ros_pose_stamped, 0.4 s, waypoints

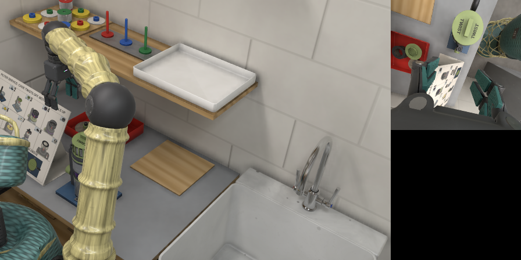R 569 148 368, 0 -1 -100, -97 23 0, 80. Base. Camera -576 -673 1261, 78 23 -58, 35 -93 10
pose: {position: {x: 0.5688, y: 0.1475, z: 0.3680}, orientation: {x: 0.620, y: -0.784, z: 0.005, w: 0.005}}
gripper: {position: 0.0800}
base: {forward: 0.0000, left: 0.0000, turn_left: 0.000}

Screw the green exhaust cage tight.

pose: {position: {x: 0.5760, y: 0.1735, z: 0.3760}, orientation: {x: 0.621, y: -0.784, z: 0.004, w: 0.003}}
gripper: {position: 0.0797}
base: {forward: 0.0001, left: 0.0001, turn_left: 0.000}
